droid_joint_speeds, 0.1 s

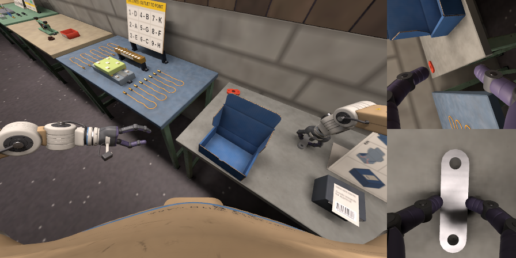R joints 80 55 -121 63 -41 -8 -116, 442 -598 814, 24 -29 -93, -77 -64 0, 25, tips 0 -18 144, 0 24 144. L joints 63 74 -91 119 -17 13 58, 363 192 977, 30 -82 -50, -17 47 -87, 54, tips 0 35 146, 0 -35 147. Torso joints 552. Base. Head 0 54. Camera 91 0 1411, 58 0 -81, 0 -100 0

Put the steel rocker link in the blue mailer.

[0.08, 0.06, 0.01, 0.12, -0.07, -0.05, 0.01, 0.92, 0.000, -0.055, 0.047, 0.000, 0.083, 0.066, 0.00, 0.00, 0.00, 0.00, 0.00, 0.00, 0.00, 0.58, 0.000, 0.000, 0.000, 0.000, 0.000, 0.000, 0.000, 0.000, 0.000, 0.00, 0.00, 0.00]
